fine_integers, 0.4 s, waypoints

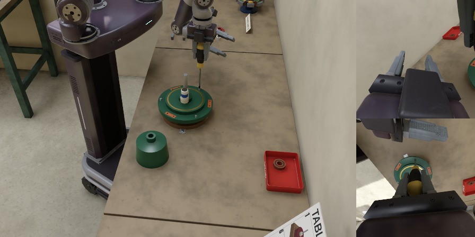R 408 55 220, 1 -1 -100, 95 30 0, 30. L 450 173 213, 100 -4 -7, -7 -76 -65, 56. Base. Camera 1014 -917 944, -44 60 -67, 81 59 -1
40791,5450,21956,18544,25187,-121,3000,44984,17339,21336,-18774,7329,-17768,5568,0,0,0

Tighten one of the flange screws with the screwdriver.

40701,5411,22201,8206,30171,-56,2061,44974,17332,21351,-18770,7329,-17772,5568,-9,5,1
